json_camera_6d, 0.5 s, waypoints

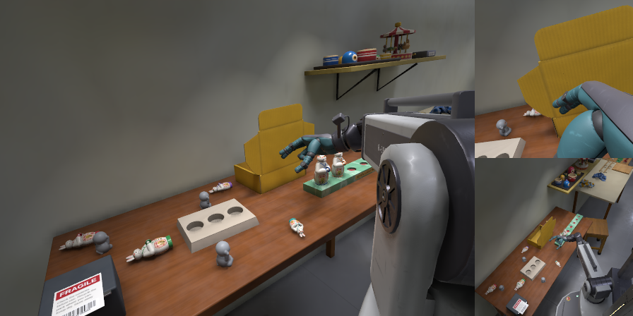R 160 8 717, -75 66 11, -23 -40 89, 92, tips 15 -6 122, 24 100 120, 6 101 123, -9 31 78, -18 32 70. Base. Camera 415, -10 -94 -33
{"arm": {"position": [0.160, 0.008, 0.717], "rotation": [-0.625, -0.637, -0.451, -0.228, -0.403, 0.886], "gripper": 0.092, "thumb": [0.015, -0.006, 0.122], "index": [0.024, 0.100, 0.120], "middle": [0.006, 0.101, 0.123], "ring": [-0.009, 0.031, 0.078], "little": [-0.018, 0.032, 0.070]}, "base": [0.000, 0.000, 0.000]}

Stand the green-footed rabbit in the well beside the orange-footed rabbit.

{"arm": {"position": [-0.019, 0.097, 0.700], "rotation": [-0.834, -0.317, -0.452, -0.440, -0.111, 0.891], "gripper": 0.092, "thumb": [0.015, -0.006, 0.122], "index": [0.024, 0.100, 0.121], "middle": [0.006, 0.101, 0.123], "ring": [-0.009, 0.031, 0.078], "little": [-0.018, 0.032, 0.070]}, "base": [0.000, 0.000, 0.000]}
